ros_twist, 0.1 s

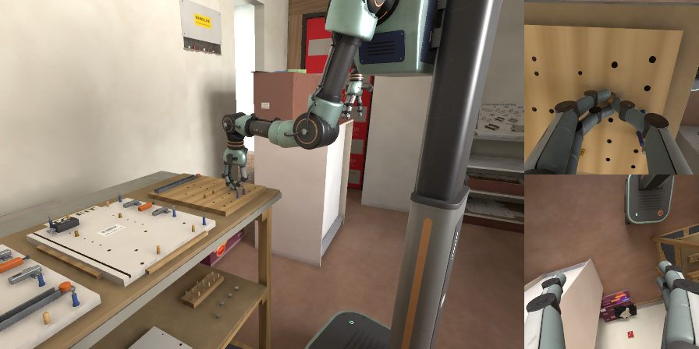R 351 -381 279, 0 0 -100, 0 100 0, 126, tips 0 -75 146, 12 74 147, -12 74 147. L 497 234 50, 10 -4 -99, -96 -26 -9, 0, tips 0 7 145, 12 -9 147, -12 -3 145. Base. Camera -255 897 393, 65 -70 -29, -73 -68 0

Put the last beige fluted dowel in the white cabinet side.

right_twist: {linear: {x: 0.000, y: 0.000, z: 0.000}, angular: {x: 0.00, y: 0.00, z: 0.00}}
right_gripper: {position: 0.126}
right_thumb: {thumb_x: 0.000, thumb_y: 0.000, thumb_z: 0.000}
right_index: {index_x: 0.000, index_y: 0.000, index_z: 0.000}
right_middle: {middle_x: 0.000, middle_y: 0.000, middle_z: 0.000}
left_twist: {linear: {x: 0.000, y: 0.001, z: 0.060}, angular: {x: 0.00, y: 0.00, z: 0.00}}
left_gripper: {position: 0.000}
left_thumb: {thumb_x: 0.000, thumb_y: 0.011, thumb_z: 0.002}
left_index: {index_x: 0.000, index_y: 0.000, index_z: 0.000}
left_middle: {middle_x: 0.000, middle_y: -0.012, middle_z: 0.012}
cmd_vel: {linear: {x: 0.000, y: 0.000}, angular: {z: 0.00}}
